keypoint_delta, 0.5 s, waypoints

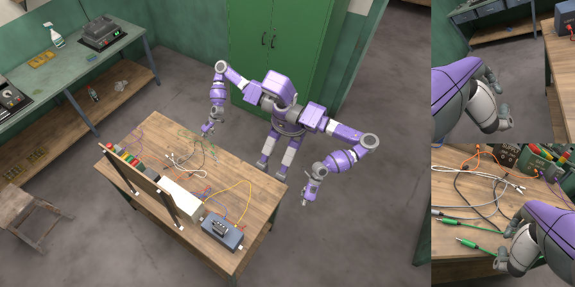R -171 1551 1180, 6 99 -11, -91 0 -42, 8, tips 17 30 106, 18 64 108, 6 44 74, -10 40 66. L 386 1485 640, -24 97 5, 21 0 98, 11, tips 17 -28 106, 18 -66 108, 7 -43 74, -10 -40 66. Base. Camera 2427, -6 81 58, 100 8 0

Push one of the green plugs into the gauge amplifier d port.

R510525475504500502496500498t500498501i500502500m500500500r500500499 L499500501502500504500499496t500501500i500500500m500499499r500500500
